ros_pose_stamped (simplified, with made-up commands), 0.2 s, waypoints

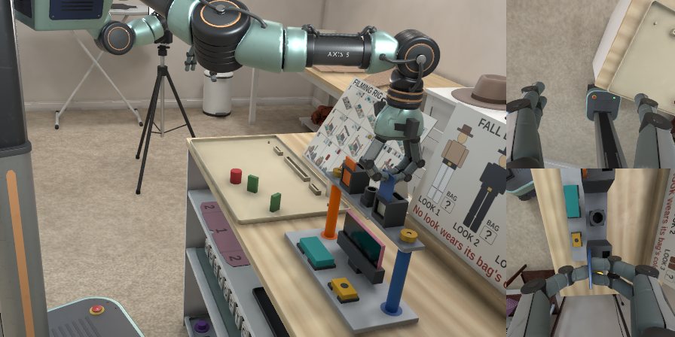R 389 -744 253, 1 0 -100, 95 -32 1, 0, tips 0 -9 129, 12 7 130, -12 7 130. L 566 182 217, 0 0 -100, 0 -100 0, 126, tips 0 75 145, 12 -74 147, -12 -74 147. Base. Camera -345 -1259 643, 57 71 -41, 80 -60 8
right_pose: {position: {x: 0.3886, y: -0.7440, z: 0.2534}, orientation: {x: 0.813, y: 0.582, z: 0.004, w: 0.001}}
right_gripper: {position: 0.0000}
right_thumb: {thumb_x: 0.0000, thumb_y: -0.0089, thumb_z: 0.1289}
right_index: {index_x: 0.0115, index_y: 0.0070, index_z: 0.1301}
right_middle: {middle_x: -0.0115, middle_y: 0.0070, middle_z: 0.1297}
left_pose: {position: {x: 0.5660, y: 0.1824, z: 0.2173}, orientation: {x: 1.000, y: 0.000, z: 0.002, w: 0.000}}
left_gripper: {position: 0.1261}
left_thumb: {thumb_x: 0.0000, thumb_y: 0.0751, thumb_z: 0.1455}
left_index: {index_x: 0.0115, index_y: -0.0741, index_z: 0.1465}
left_middle: {middle_x: -0.0115, middle_y: -0.0741, middle_z: 0.1465}
base: {forward: 0.0000, left: 0.0000, turn_left: 0.000}

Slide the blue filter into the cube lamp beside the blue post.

right_pose: {position: {x: 0.3882, y: -0.7447, z: 0.2468}, orientation: {x: 0.813, y: 0.582, z: 0.004, w: 0.001}}
right_thumb: {thumb_x: 0.0000, thumb_y: 0.0003, thumb_z: 0.1237}
right_index: {index_x: 0.0115, index_y: -0.0010, index_z: 0.1251}
right_middle: {middle_x: -0.0115, middle_y: -0.0019, middle_z: 0.1240}
left_pose: {position: {x: 0.5659, y: 0.1820, z: 0.2175}, orientation: {x: 1.000, y: 0.000, z: 0.002, w: 0.000}}
